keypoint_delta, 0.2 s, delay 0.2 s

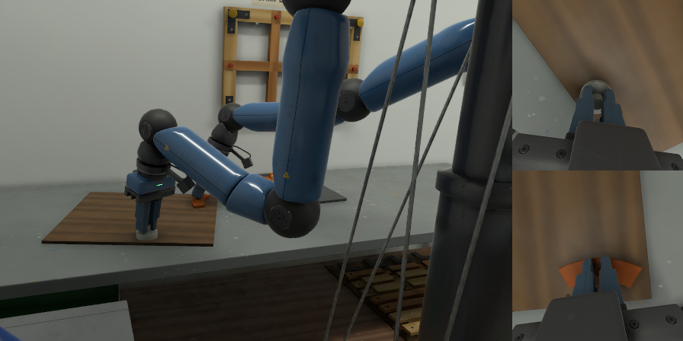R -141 374 1159, -39 92 -4, -10 1 100, 10. L -223 373 915, -16 98 13, 63 0 77, 14. Base. Camera 409, 1 26 97, 100 -4 0

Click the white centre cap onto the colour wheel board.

R499480500500500511502500490 L501481500490500489508500510 B500500500
